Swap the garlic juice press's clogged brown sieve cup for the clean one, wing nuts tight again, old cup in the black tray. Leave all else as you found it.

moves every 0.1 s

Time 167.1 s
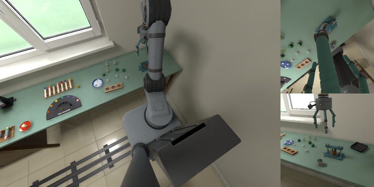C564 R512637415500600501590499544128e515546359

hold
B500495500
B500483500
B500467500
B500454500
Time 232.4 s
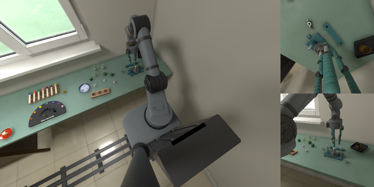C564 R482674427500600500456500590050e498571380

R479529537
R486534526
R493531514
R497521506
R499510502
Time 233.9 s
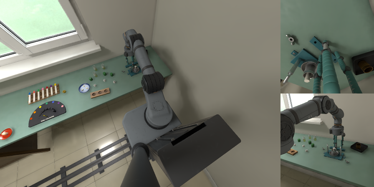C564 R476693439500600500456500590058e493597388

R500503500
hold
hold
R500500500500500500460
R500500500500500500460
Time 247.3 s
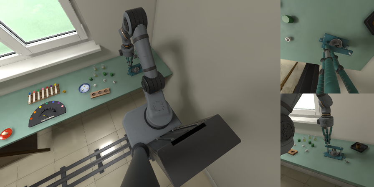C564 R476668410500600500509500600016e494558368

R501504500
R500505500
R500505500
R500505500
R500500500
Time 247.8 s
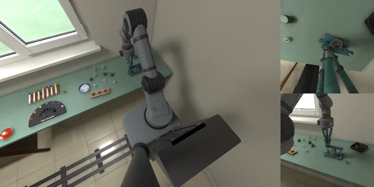C564 R476670410500600500509500600016e494559369

hold
hold
hold
hold
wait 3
R500501502
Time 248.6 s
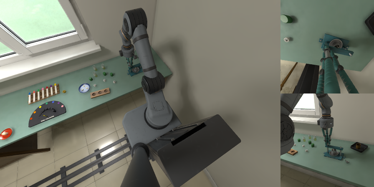C564 R476670410500600500509500600016e494559369

R499501502
R498501500
R498500499
R499500498
R500500497
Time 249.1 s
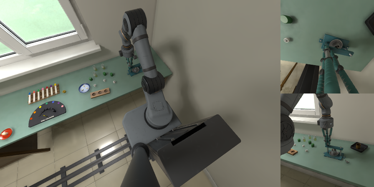C564 R475670410500600500509500600016e494559369

R501500497
R502500498
hold
R502500499
R502501501
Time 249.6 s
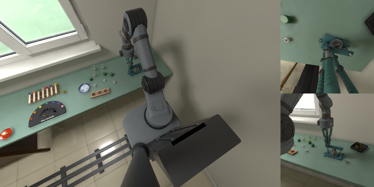C564 R476670410500600501509500600016e494558368

hold
R500500501
R499501500
R500503499
R500505498
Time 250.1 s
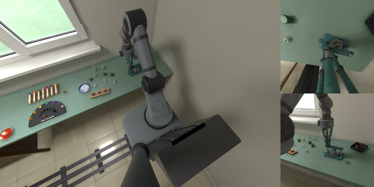C564 R476671410500600500509500600016e494559369

R500505499
hold
R500501499
hold
hold
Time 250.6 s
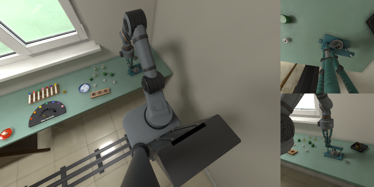C564 R476672410500600500509500600016e494560370

R500501499500520500500
R501501499500538500532
R501501497500529499500
R502501494
R502500496500501500500
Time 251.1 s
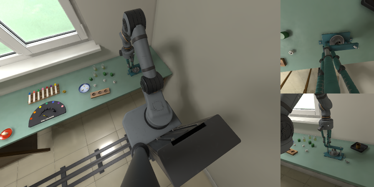C564 R476673409501600500544499590031e493559369

R502499499
R506500501500498500500
R511500501500495500500
R516500501500491500500
R519500499500489501500
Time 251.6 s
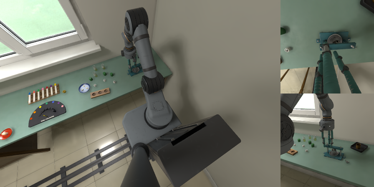C564 R481672409500600501537499593048e496558369

R520500492499487500500
R516499484499485500500
R505499480500484500500
R493500480500484500500
R482501488500484500500
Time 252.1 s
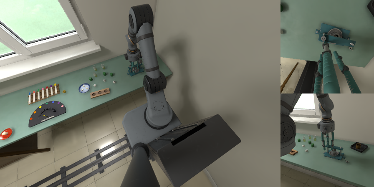C564 R486672402500600500514500599048e500554366

R477501500500485500500
R479500514499484500500
R486500524499484500500
R499500530500484500500
R511501529501485501500
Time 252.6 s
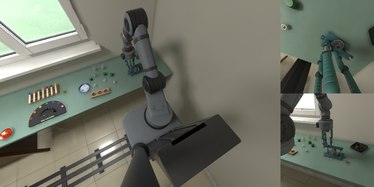C564 R478673408501600499481501598047e495559369

R522500520501485501500
R527500508501485501500
R524500495501484500500
R516500484500484500500
R503500479500484500500
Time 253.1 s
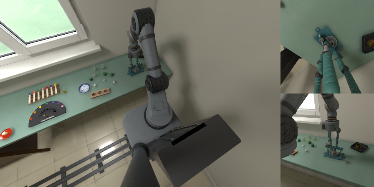C564 R489673411500600500453500588048e503558370

R491500480500485500500
R480500489500485499500
R473500501500484500500
R475501514499484500500
R482500524499484500500
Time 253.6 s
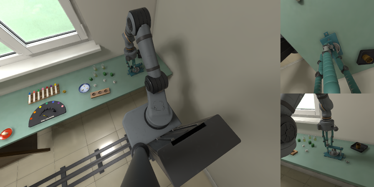C564 R479673408500600500429500571047e497559369

R495500530500484501500
R507500530501484501500
R519501520501485501500
R524500508501485501500
R522500494501485500500
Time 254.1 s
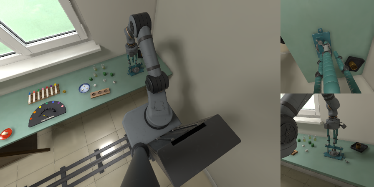C564 R484673419500600500412500547048e501564375

R514500484501484500500
R499500479500484500500
R488500480500485500500
R480500487499486500500
R479500496499488500500
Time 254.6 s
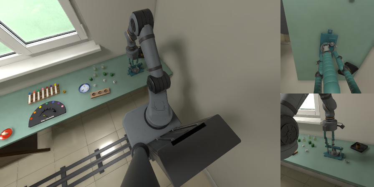C564 R483673411500600500402500520047e501560371

R482500503500491500500
R488500504500493500500
R492500501
R495500497
R497500495
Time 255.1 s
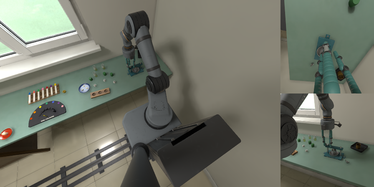C564 R477673411500600500400500510048e497562371

R497500494500500500460
R498501496500500500460
R499501499500500500460
R501500500500500500460
R501500500500500500462
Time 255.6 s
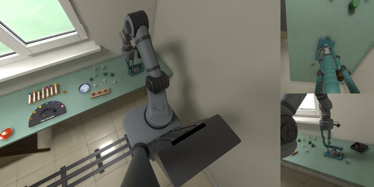C564 R476673409500600500400500510029e496561370

hold
hold
hold
hold
hold
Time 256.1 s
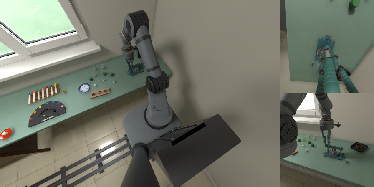C564 R476673410500600501400500510017e496561370

hold
hold
R500500499499511500500
R500500499499524500500
R500500499499536500500
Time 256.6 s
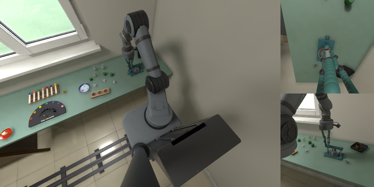C564 R476673410500600501404499526016e496561370

R500500499499544499500
R500500500499547499500
R500499500499548500500
R500499500499548500500
R500499500499548500500
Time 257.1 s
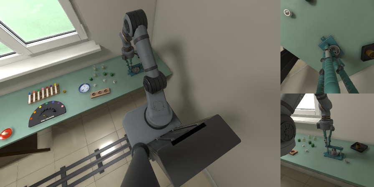C564 R476673409500600501457499590016e494560369

R500499500499549500500
R500499500499549500500
R500499500499548500500
R500499500499548500500
R501499500499548500500
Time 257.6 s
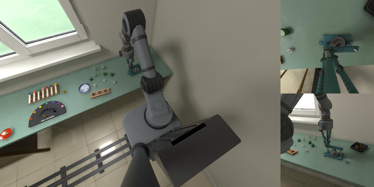C564 R475673410500600501544499590016e492560369

R501499500499549500500
R501499500499549500500
R501499500499548500500
R501499500499549500500
R500500500500494500500
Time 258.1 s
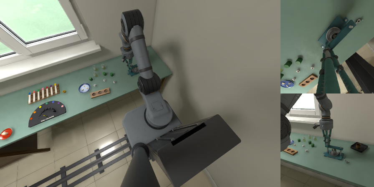C564 R475673410500600500597500523016e491560369

hold
hold
hold
hold
R501500500500499500516
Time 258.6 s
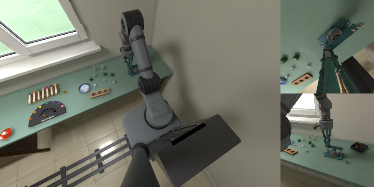C564 R475673410501600500590499544016e491560369

hold
hold
hold
R499499500
R499497500
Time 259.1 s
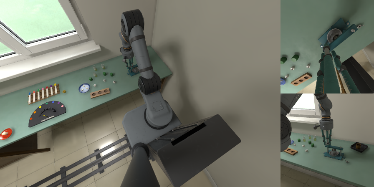C564 R475673410501600500590499544032e491560369

R499494500
R500490500
R501487500500500500507
R510485502
R522484504500499501500
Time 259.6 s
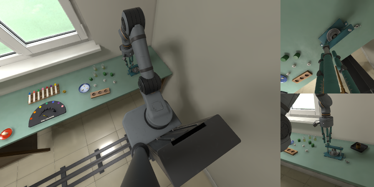C564 R477668410501600500590499545039e493557367

R536489507
R547496509500498500500
R552505510500498500500
R552511510499498500500
R550518509499497500500
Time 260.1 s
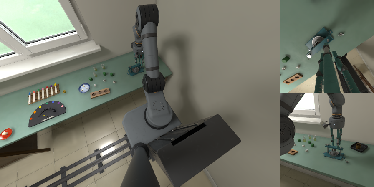C564 R501667414500600500588500548039e509555370

R547523509500497500500
R540531507501498500500
R532536506501498500500
R520535504500498500500
R509528502
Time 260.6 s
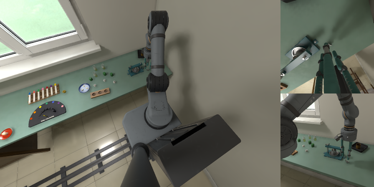C564 R520683418499600500586501552039e521565379

R503515501
hold
R500500500
hold
hold
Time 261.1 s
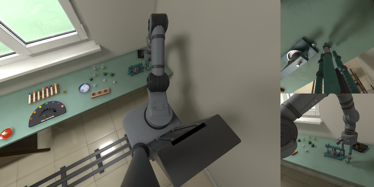C564 R521688418499600500586501552039e522568381

R500503500
R500507500
R500511500
R500512500
R500511500
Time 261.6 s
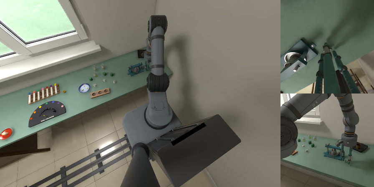C564 R521692418499600500586500552039e522571383

R500508500500500500487
R500506500
hold
R500501500
hold
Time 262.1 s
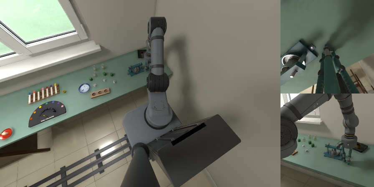C564 R521694418499600500586500552026e522573384

R500501499500500500474
hold
R500500500
hold
hold
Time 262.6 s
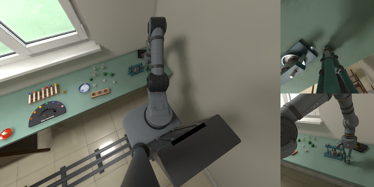C564 R521694418499600500586500552017e521573384

hold
hold
hold
R500498500
R500495500
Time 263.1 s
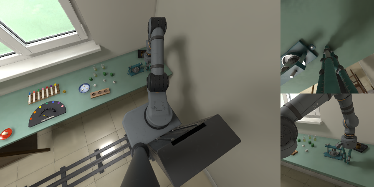C564 R521694418499600500586500552016e522572384

R500494500
hold
hold
hold
R500492500
